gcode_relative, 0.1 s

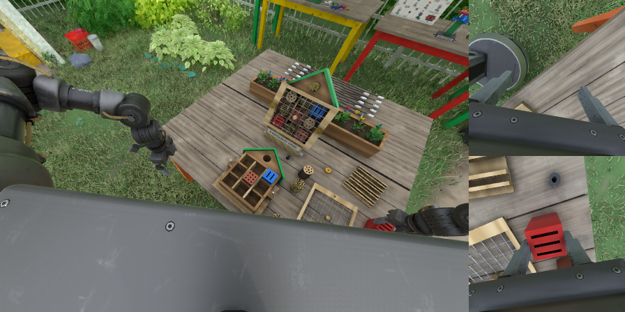R 240 -598 75, 0 0 -100, -61 -79 0, 54. L 391 325 160, 0 0 -100, 100 7 0, 110. Base. Camera 115 8 777, 48 6 -88, 12 -99 0

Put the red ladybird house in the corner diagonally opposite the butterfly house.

T1 G91 G1 X0.0 Y0.4 Z0.8 A0.0 B0.0 C0.0 S46.1
